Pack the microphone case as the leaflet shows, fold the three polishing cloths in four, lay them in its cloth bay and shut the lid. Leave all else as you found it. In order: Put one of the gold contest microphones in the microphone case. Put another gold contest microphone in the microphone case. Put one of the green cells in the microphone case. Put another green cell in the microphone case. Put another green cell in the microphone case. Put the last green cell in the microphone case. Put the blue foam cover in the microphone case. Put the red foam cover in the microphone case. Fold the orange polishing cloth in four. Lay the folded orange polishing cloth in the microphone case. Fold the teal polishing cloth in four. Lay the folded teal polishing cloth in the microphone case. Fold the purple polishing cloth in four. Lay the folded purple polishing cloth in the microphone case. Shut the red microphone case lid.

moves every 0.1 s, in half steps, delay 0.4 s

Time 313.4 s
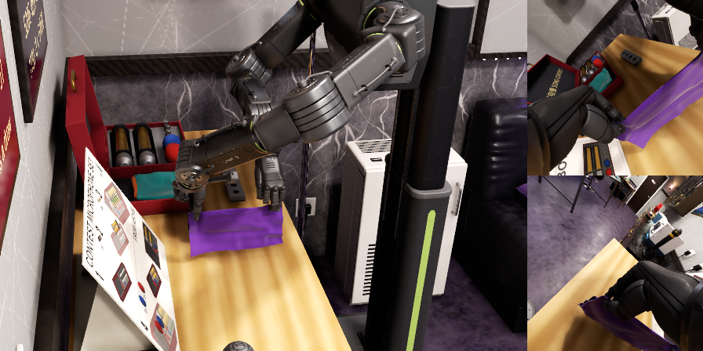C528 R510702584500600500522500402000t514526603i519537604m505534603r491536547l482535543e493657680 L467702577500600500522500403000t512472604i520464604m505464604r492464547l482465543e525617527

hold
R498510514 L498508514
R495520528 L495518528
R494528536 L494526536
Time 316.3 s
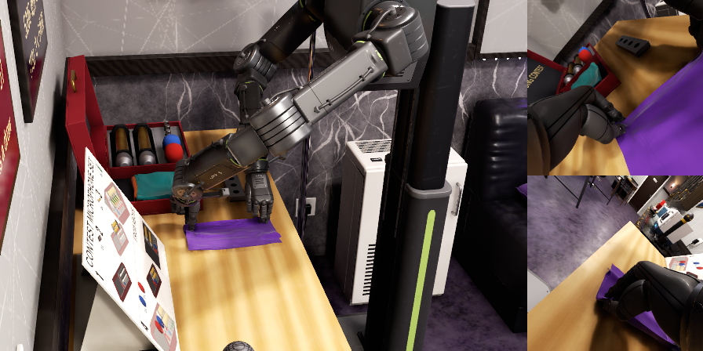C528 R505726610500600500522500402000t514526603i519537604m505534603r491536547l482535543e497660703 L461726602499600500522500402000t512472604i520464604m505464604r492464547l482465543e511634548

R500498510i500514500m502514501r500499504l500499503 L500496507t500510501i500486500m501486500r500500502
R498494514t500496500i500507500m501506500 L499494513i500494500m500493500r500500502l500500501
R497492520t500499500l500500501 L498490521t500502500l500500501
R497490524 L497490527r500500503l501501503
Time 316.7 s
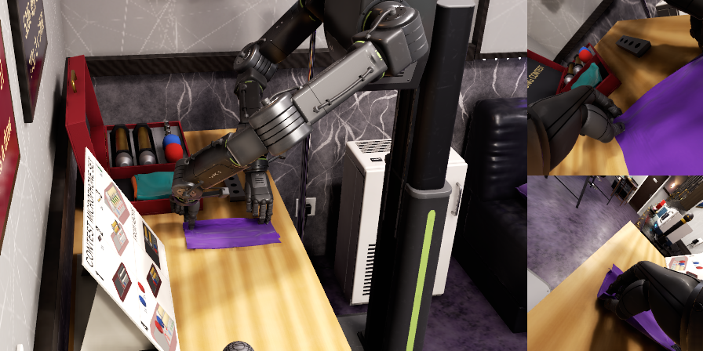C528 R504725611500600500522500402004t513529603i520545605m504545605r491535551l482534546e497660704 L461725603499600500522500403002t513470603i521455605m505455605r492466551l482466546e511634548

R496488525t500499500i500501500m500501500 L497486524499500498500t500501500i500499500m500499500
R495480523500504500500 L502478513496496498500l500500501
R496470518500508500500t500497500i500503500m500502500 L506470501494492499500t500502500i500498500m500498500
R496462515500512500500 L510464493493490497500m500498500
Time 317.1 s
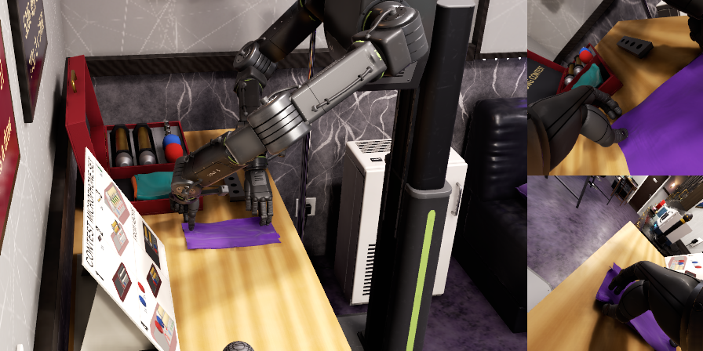C528 R504725613500600500522500402025t513521604i520558605m506558605r491534555l482533549e497660706 L461725605499600500522500403025t513479604i520442605m505442605r492466553l482466548e510634549

R498462514500510500500e493488522 L510462490493490497500l501500501e484444492
R498474511500508500500 L509472491
L505486497497496500500
hold
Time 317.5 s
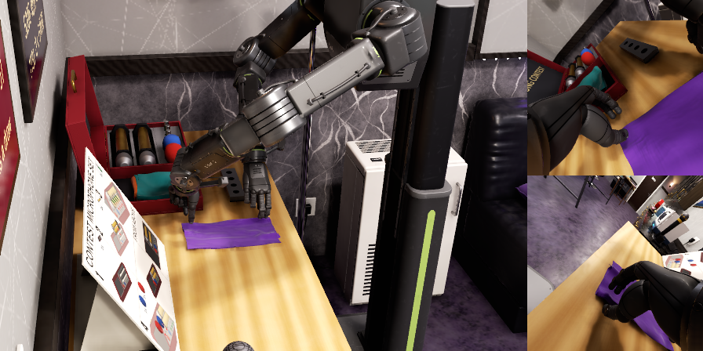C528 R503722617500600500520500402027t512520604i520559605m506559605r491534555l482533550e496658711 L460722608500600498524498403027t513480604i520441606m505441605r492466555l482467550e508630550

hold
R503498500
R503498500500502500500m500501500 L503498498499498498500t500501500i500499500
R498494501500512497500 L508492487497490495500
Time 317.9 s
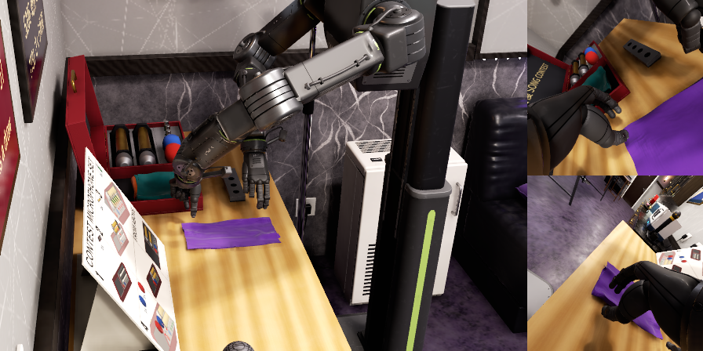C528 R502717619500600500515500401030t512518604i520561605m506560605r491534555l482533550e496657714 L461717606501600495529495404029t513481604i520440606m505439605r492466556l483467550e506622548

R492490503501522494500t500499500i500501500 L516486474493480490500m500499500
R488486504500530493500 L520482466490472485500t500501500e496454491
R489486505500532493500m500501500 L524480461488470484500t500501500i500499500m500499500e497456490
R489484505498534494500 L523480459488470484500m500499500e499458491
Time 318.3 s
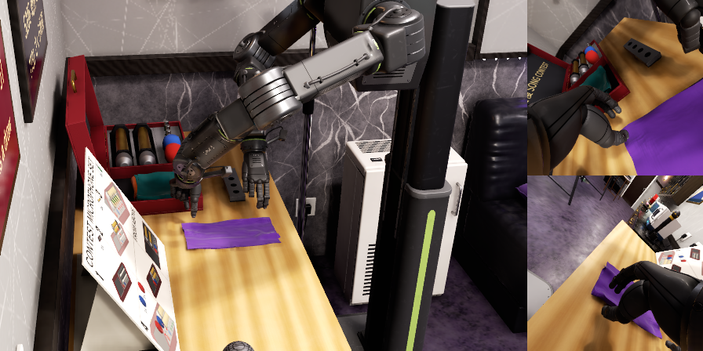C528 R502717619500600500514500401030t512518604i520561605m506561605r491534555l482533550e496657714 L462717606502600495530494405030t513482604i520439606m505439605r492466556l483467550e506622549

R487486507498534494500t500499500i500501500m500501500 L523480459488470484500t500502501m500499500e500456493
R486486505500534493500 L523482459488468484500e499458496
R486486505501534494500t500498500i500501500m500501500 L524484461490468485500t500501500i499499500m500499500e505468489
R486490500500534493500 L524488468495466489500e508474487
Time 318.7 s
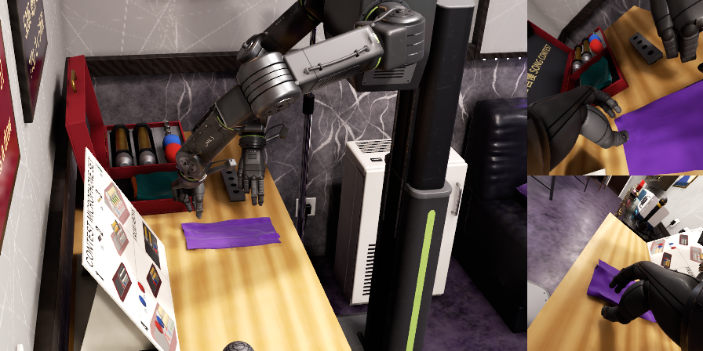C528 R500714619504600500496500400032t512517604i520562605m506562605r491534555l482533550e498658716 L465714600511599490544486411032t513483604i520438606m505438605r492466556l483467550e505615547

R485494496498534494500i500501500m500501500 L525492477500464493500t500501500i500499500m500499500e510478486
R485500493497534495500 L526496481503460498500t500501500e508480487
R484502492497534495500i500501500m500501500 L528498485506460498500t500501500i500499500m500499500e514492478
R483502493497534495500e515514494 L530500486506460498500e534514458
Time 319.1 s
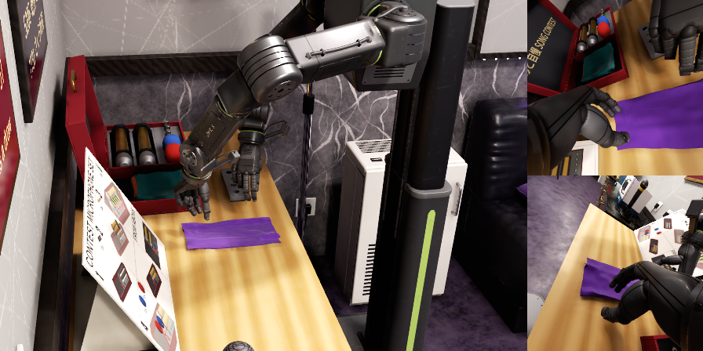C528 R498712620508600498476500403034t512516604i520563605m506563605r491534555l482533550e502660718 L469711592522597487558476422034t513484605i520438606m505437605r492466556l483467550e505607546

R483500493497534495500t500499500i500501500m500501500e520518490 L530500486508460497500t500501500i500499500m500499500e555536439
R483500493497534495500 L530500484506460498500e568554434
R484502492497534495500t500498500i500501500m499501500 L528500485507460500500i500499500m500499500e575556437
R483504490495534496500 L527504490509464506500
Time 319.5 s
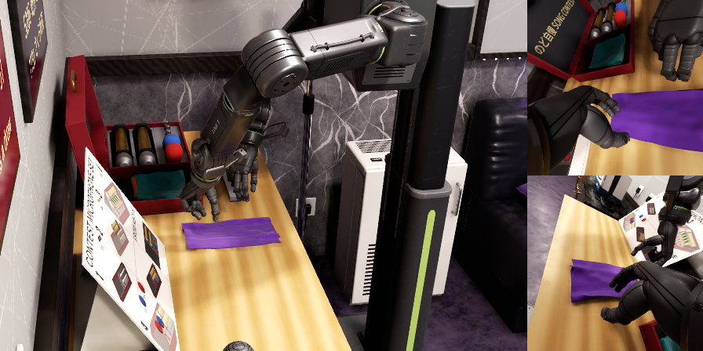C528 R495712619511599494456500410036t512515604i520564605m506564605r491534555l482533550e506663717 L473710589526596495574476437036t512485605i520437606m505436605r492466556l483467550e507603543

R484508487493532497500i500501500m500501500 L527510496510466510500t500501500i500499500m500499500
R484510484493530497500 L526514501510468515500
R483512483492528499500m500501500 L524516503512470516500t500501500i500499500m500499500
R483514483492530499500 L524516503512470516500
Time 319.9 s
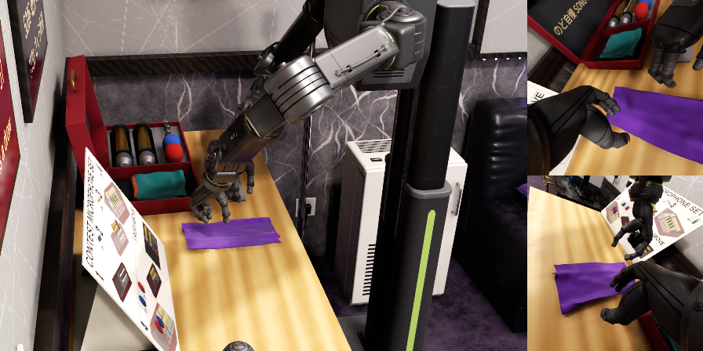C528 R491712617513599489438500421038t512514604i520564605m505565605r491534555l482533550e510666716 L478711586528596505587477456038t512486605i520436606m505435605r492466556l483467550e518611532

R483512483492530499500t501499500i500501500m500501500 L525516504512470516500t500501500i500499500
R484514484492530499500 L525516504510470517500
R484512484492528499500 L525516504510470517500t500501500i500499500m500499500
R484512484492530499500 L525516504512470516500
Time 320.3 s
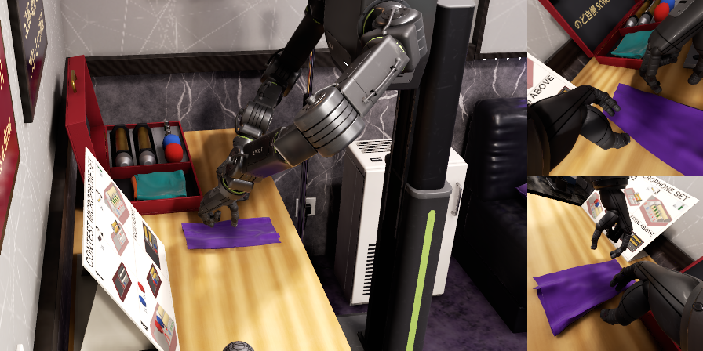C528 R488714614512598483425498434039t512513604i520565605m505566605r491534555l482533550e514670712 L482713586518597516595487472039t512487605i520435606m505434605r492466556l483467550e531622524

R484512484492528499500 L523514505512472516500
R489508488494520499500 L518510504508480511500
R495504496
hold
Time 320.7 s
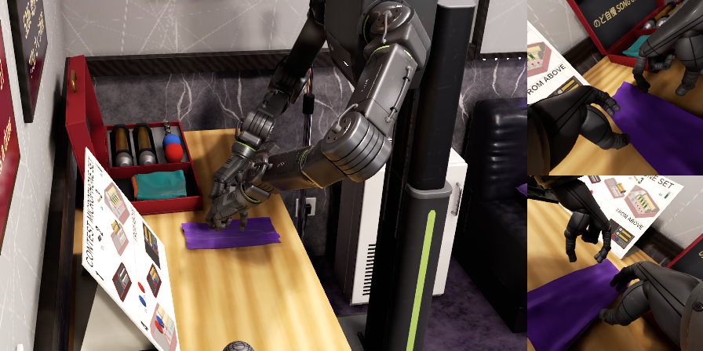C528 R485717611510596476414496448041t513513604i520566605m505566605r491534555l482533550e520674708 L485716587505597525599498490041t512487605i520434606m505434605r492466556l483467550e543632522

hold
hold
R501510502 L499510506
R500520500 L497522510
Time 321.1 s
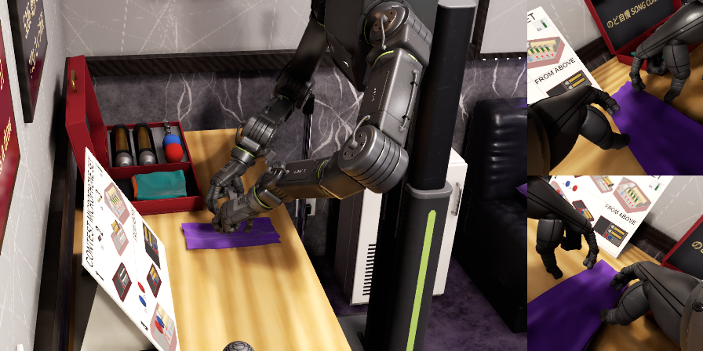C528 R483718609508596472409495458041t513513604i520566605m505566605r491534555l482533550e523676703 L488718587496595529600504501041t512487605i520434606m505433605r492466556l483467550e551638523

R499530498 L495530513
R499530498 L495530513e483520517
R500526500 L497526512
R501520502 L499520506
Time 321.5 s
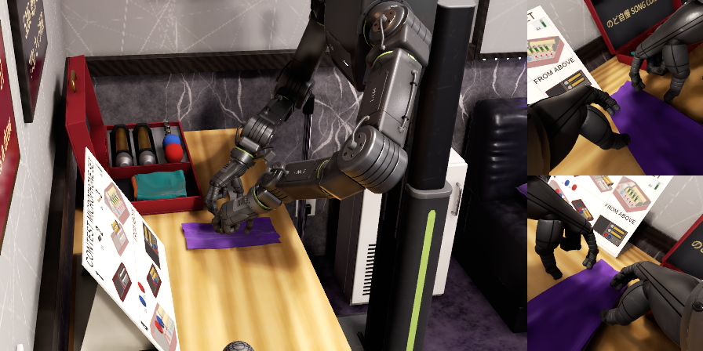C528 R482719609508596472409495458041t513513604i520566605m505566605r491534555l482533550e523676703 L488719588496595529600504501041t512487605i520434606m505433605r492466556l483467550e551639523

R501516502 L502516503
R501516502 L501514502
hold
L501504502
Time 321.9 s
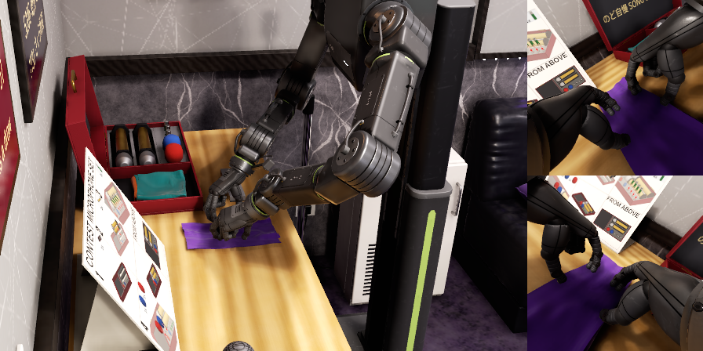C528 R482724608508596472409495458041t513513604i520566605m505566605r491534555l482533550e524676702 L486724590496595530600504501041t512487605i520434606m505433605r492466556l483467550e549642525

Rt499499501
hold
Rt498499501
Rt498499500m500501500 Lt501500500
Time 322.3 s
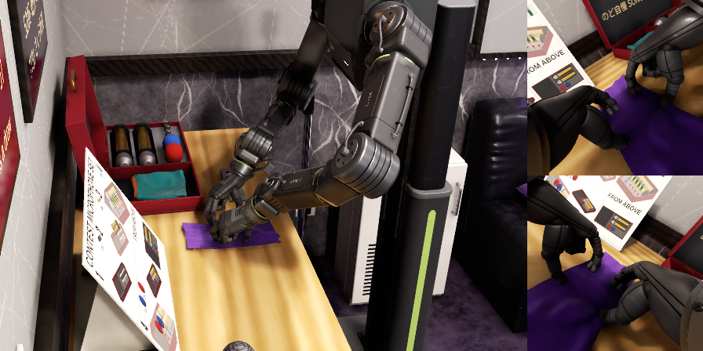C528 R482726608508596472409495458041t514513604i520566605m505566605r491534555l482533550e525676701 L487726590496595530600504501042t512488604i520434606m505433605r492466556l483467550e548644526

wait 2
R501504502 L501504502
R501504502498500501500t498502500i500497500m500497500 Lt500497500i500503500m500503500
Rt499505500i500495500m500495500 Lt500495500i500505500m500505500
Li500506500
Ri500495500m500495500 Li500506500m500505500
Rt499505500i500495500m500495500 Lt499496500i500506500m500505500
Ri500495500m500495500 Lt499496500i500506500
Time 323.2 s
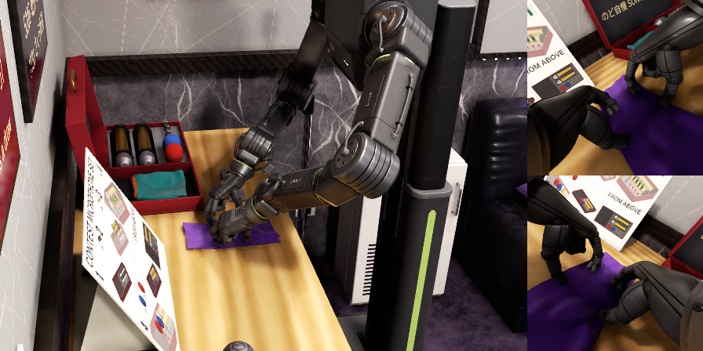C528 R482726608508596472409495458041t513512605i520565605m505566605r491534555l482533550e525676701 L487726590496595529600504501041t513488604i520434606m506434605r492466556l483467550e548644526

Rt499505500i500495500m500495500 Lt499496500i500506500m499504500
Rt499506500i500495500m500495500 Lt499495500i500506500m499504500
Rt499506500i500495500m500495500 Lt499495500i500506500m499504501
Rt499506500i500495500m499495500 Lt499495500i500506500m500504501
